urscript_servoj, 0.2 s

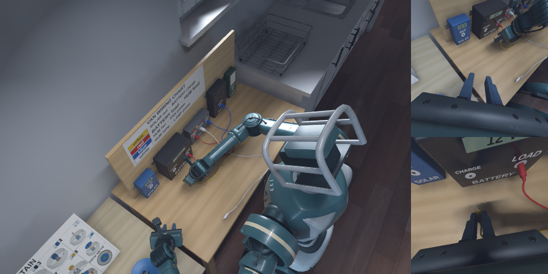R joints 72 3 -95 77 -131 76 79, 521 58 67, 42 0 -91, 3 -100 2, 12. L joints 82 98 -90 124 -72 45 -34, 394 323 217, 45 -50 -74, -76 -66 -1, 25. Torso joints 451. Base. Camera 8 483 1314, 39 -44 -81, -81 -58 -7
servoj([1.2626, 0.0490, -1.6556, 1.3447, -2.2859, 1.3252, 1.3871]) # right
rq_move(228) # right
servoj([1.4395, 1.7184, -1.5750, 2.1618, -1.2533, 0.7876, -0.5894]) # left
rq_move(198) # left
set_torso([0.451])
set_base([0.000, 0.000, 0.0000])

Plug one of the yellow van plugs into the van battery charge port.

servoj([1.2684, 0.0259, -1.6429, 1.2540, -2.2655, 1.2923, 1.3239]) # right
rq_move(255) # right
